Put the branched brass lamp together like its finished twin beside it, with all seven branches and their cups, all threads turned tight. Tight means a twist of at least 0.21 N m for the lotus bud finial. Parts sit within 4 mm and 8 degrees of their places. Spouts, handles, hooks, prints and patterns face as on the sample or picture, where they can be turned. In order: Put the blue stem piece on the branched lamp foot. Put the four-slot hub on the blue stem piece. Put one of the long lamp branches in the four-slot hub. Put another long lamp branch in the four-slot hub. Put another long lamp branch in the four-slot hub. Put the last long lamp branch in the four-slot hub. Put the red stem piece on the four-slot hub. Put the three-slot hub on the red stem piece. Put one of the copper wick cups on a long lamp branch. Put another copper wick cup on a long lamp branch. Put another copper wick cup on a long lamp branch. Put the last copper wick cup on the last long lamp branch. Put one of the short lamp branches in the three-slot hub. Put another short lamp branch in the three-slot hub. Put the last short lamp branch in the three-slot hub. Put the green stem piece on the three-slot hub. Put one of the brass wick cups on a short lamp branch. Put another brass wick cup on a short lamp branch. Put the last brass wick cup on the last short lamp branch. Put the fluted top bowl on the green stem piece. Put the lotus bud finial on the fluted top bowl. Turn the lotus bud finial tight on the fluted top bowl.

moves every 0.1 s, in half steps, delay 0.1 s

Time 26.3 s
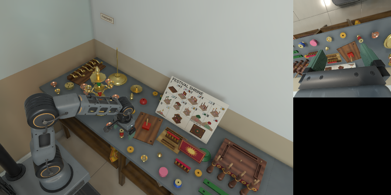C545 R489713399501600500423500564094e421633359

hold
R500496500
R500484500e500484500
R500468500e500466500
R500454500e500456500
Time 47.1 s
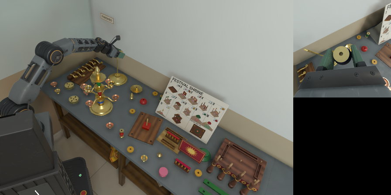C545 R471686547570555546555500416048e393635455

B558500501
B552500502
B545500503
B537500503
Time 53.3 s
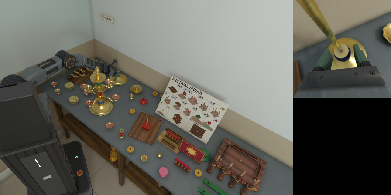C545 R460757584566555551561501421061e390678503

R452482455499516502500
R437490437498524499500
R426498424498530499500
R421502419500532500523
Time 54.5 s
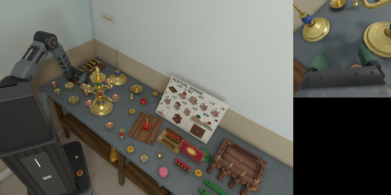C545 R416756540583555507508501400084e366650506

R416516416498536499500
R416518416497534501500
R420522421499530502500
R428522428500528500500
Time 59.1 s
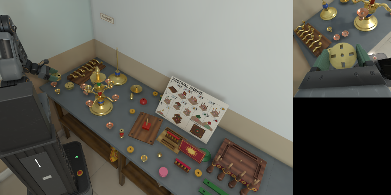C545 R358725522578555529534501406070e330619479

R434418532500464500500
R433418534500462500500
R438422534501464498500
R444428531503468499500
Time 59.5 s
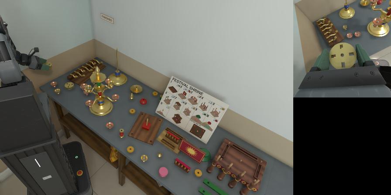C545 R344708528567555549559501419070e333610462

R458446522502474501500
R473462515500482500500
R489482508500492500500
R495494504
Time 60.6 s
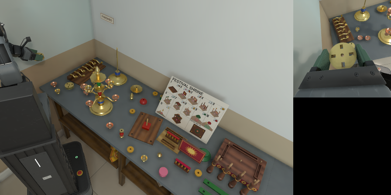C545 R334695533556555562573501432070e337607452

hold
B504500495
B515500481
R501500503 B530499462
B542498447
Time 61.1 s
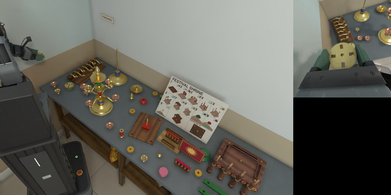C545 R335695535557555561572502431070e337607455

R503500504 B546498443
B541498450
B528499465
B513500484
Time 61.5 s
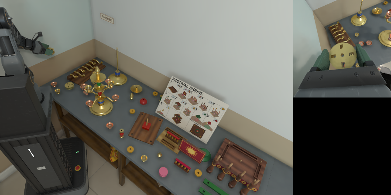C545 R347695554566555551561501420070e336607473

R498498495 B503500493
B500500487
B502500472
B504500459
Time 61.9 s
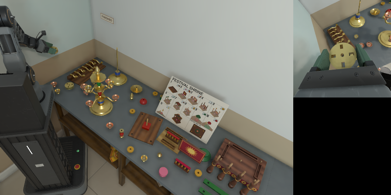C545 R351695556568555548557502418070e336607477

R502498501 B505499448
B506499440
B507499433
B507499427
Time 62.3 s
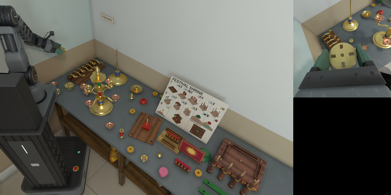C545 R366695557574555538545501411070e340607480

B507499423
R501498498 B508499420
B508499420
B508499421
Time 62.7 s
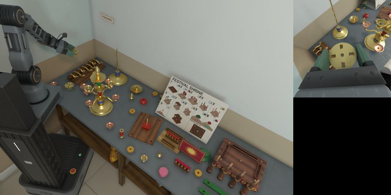C545 R390695552581555521524502403070e347607483

B507499426
B507499431
B506499437
B505499445
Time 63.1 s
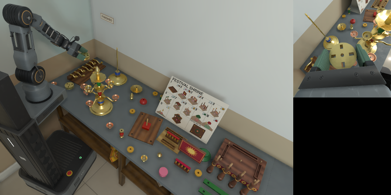C545 R412695543584555502502501400070e355607485

B504499454
B503499465
B502499477
R497498501 B501499489
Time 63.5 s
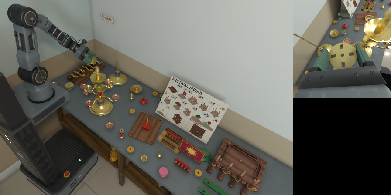C545 R425695534583555490487501401070e360607485

hold
hold
hold
B500500500
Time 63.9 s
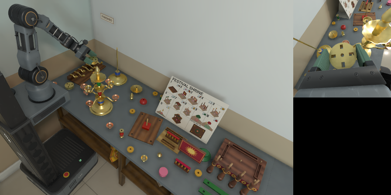C545 R426695533583555489485501401070e361607485

B505500493
B515500477
B526499459
B534499449
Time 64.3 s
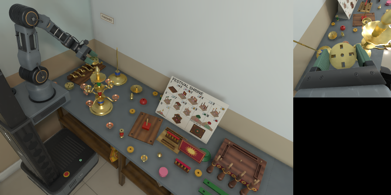C545 R429695532583555486482502402070e363607486

R503500499 B535499449
B530499457
B519500472
hold
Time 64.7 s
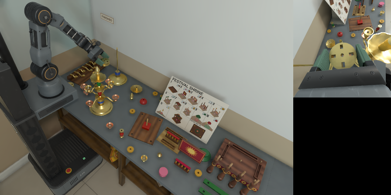C545 R449695530579555474468501405070e375607494

R494496499
hold
hold
hold
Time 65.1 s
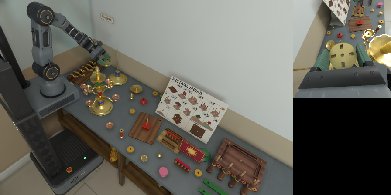C545 R450695530579555473467502406070e377607496

R500498500
hold
hold
hold
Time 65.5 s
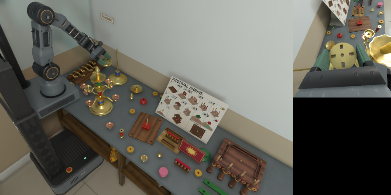C545 R450695530579555473466501406070e377607496

hold
R498496524500498500500
R497492551500494500500
R497488579500490500500
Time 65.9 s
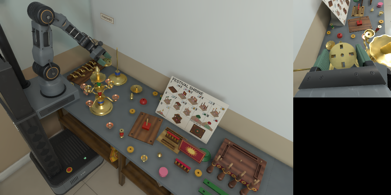C545 R450695531579555473467502406070e377608496

R496488597500488500500
R495486607500486500500
R496486610500486500500
R496484610501486498500
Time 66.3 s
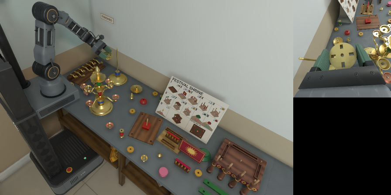C545 R449693551581555479474501403070e379610505

R494484609501486498500
R493486606500488500500
R495486596500488500500
R497490571500490500500
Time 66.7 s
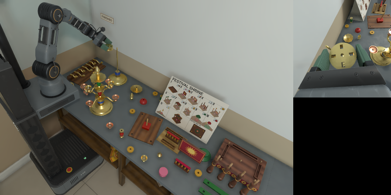C545 R448690574583555487483501401070e381614516

R497492546501494498500
R499494522
R499496506500498500500
hold
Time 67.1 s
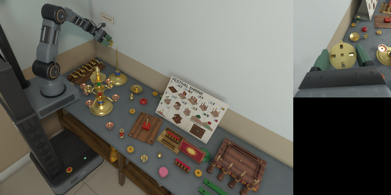C545 R447688585583555491488501401070e381617521

R501498498
hold
hold
hold
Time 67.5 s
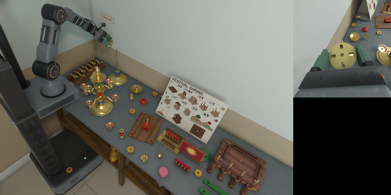C545 R447688585583555491489501401070e381617521

hold
hold
R523500497
R547502494501502498500
R566502493
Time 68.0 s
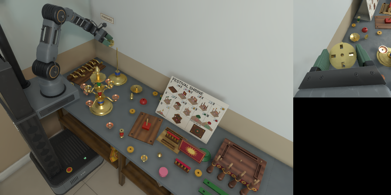C545 R450688585583555491488501401070e382618521

R567504494
R549510495501500498500
R527518497
R509518500
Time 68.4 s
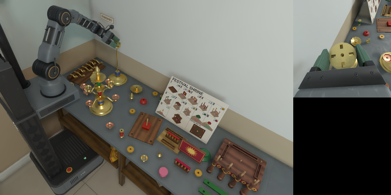C545 R462691584584554490488502401070e388620523

R502518501
R498528499
R498542499
R501564498
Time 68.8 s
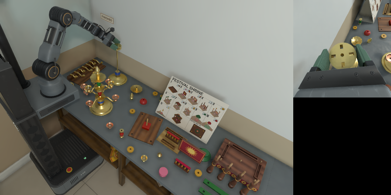C545 R463696584584554491488502401070e389622525

R499586497
R498600499
R498602499
R498602499
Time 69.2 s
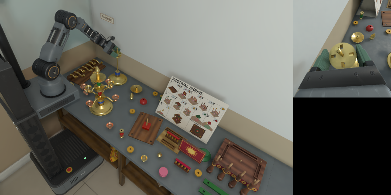C545 R463714584584554491488502401070e393629532

R498602499
R498602499
R498598499
R498586499
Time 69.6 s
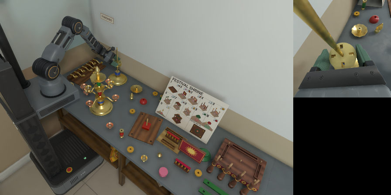C545 R463736584584554491488502401070e397641541

R498568499
R498546499
R501528498500502500513
R501512498
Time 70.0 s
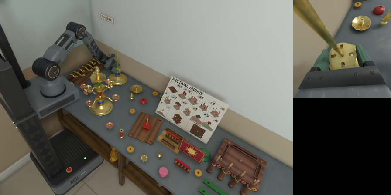C545 R463750584584554491488502401070e400652547

hold
R498500499
hold
hold
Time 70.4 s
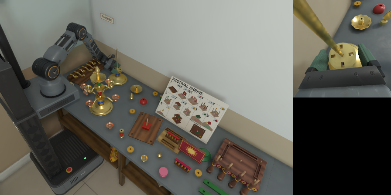C545 R463751584584554490487502401083e400654547

hold
hold
R487482502
R476466502499500502500
R468464505502500505500
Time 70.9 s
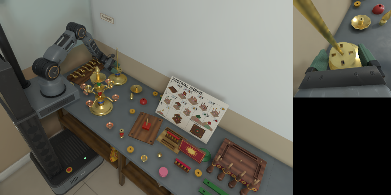C545 R461748584584554490487502401083e399653547

R468472505502502513500
R461480508503506523500
R454488513504510530500
R446494518506510535500
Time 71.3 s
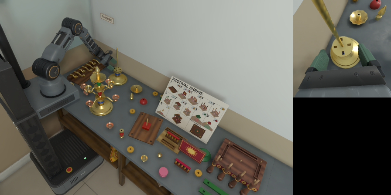C545 R453743586576564489484502401083e395645545

R442498522507510536494
R439500523509510537500
R439504523509512537500
R437508527509512537494
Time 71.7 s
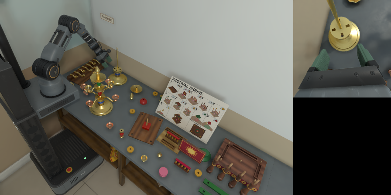C545 R442743589559580488477502403078e392640543

R435510530510510535500
R432512531512510536494
R431516533512512536500
R430520534513512535494
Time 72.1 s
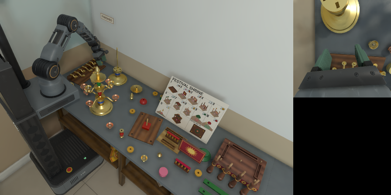C545 R428745595535593490470502405066e390640543

R429522536513510535500
R429524536514510536494
R429526536514512536500
R428528538514512536494
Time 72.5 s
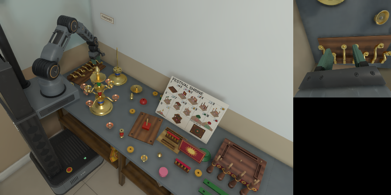C545 R411750604507600499461502408054e389642545

R427530540515510534500
R430528539516510532494
R435526535514510528500
R450520527511508522494
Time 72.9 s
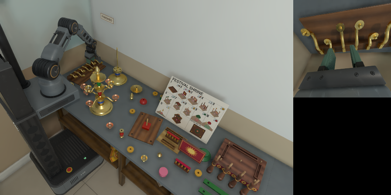C545 R396755612483598510454501411042e388647549

R467514518507504516500
R483508509504502509494
hold
R498500499
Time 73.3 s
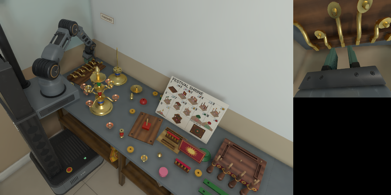C545 R390758616474595515451501413030e387650551

hold
hold
hold
R498516499500504500500
R498532499500506500500
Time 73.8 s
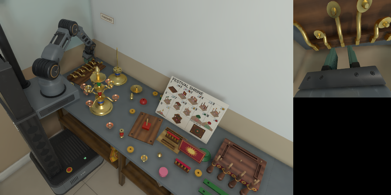C545 R390758616474595515451501413030e387650551

R498540499
R498540499500502500500
R499534497
R501526498
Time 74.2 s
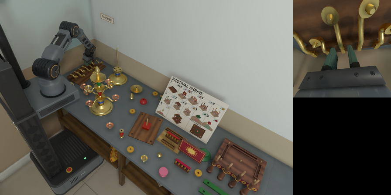C545 R389765615474595516449500414030e387655553

hold
R500504500
hold
R500500500500500500470
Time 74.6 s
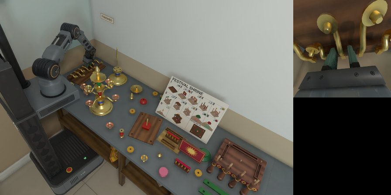C545 R389769615475595516449501414030e387658554

hold
R500500500
hold
hold
hold
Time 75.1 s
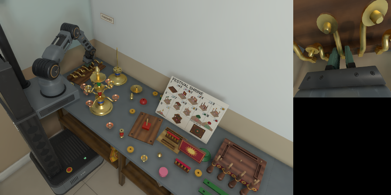C545 R389769615475595516449501414018e387658554

hold
hold
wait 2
R500480500500500500504
R500460500
